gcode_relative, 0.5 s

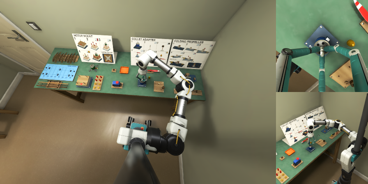R 567 46 90, 1 0 -100, 31 -95 0, 12, tips 0 -12 199, 10 6 200, -11 6 199. Base. Camera 97 6 943, 35 7 -93, 17 -98 0

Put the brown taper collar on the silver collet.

G91 G1 X-5.7 Y-31.6 Z37.9 A0.5 B-3.3 C-2.6 S41.1
M100 (thumb) 0.0 -14.2 0.0
M100 (index) 12.5 7.1 0.0
M100 (middle) -12.4 7.3 0.0
